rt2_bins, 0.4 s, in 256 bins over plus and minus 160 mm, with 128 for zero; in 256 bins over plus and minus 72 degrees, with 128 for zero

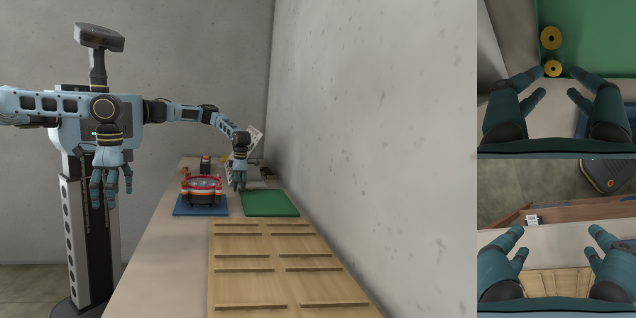R 501 -163 162, 2 0 -100, -66 75 -1, 87, tips 19 -52 131, 19 52 131, -19 52 131, -19 -52 131. L 423 434 30, 0 0 -100, 72 -69 0, 33, tips 19 25 132, 19 -25 131, -19 -24 131, -19 24 131. Base. Camera 1146 -446 422, -62 75 -23, 76 65 5

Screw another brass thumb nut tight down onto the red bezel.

0 128 128 128 128 128 128 55 128 128 128 128 128 128 128 128 128 128 128 128 133 123 124 128 128 128 180 128 128 128 128 128 128 128 128 128 128 128 128 128 128 128
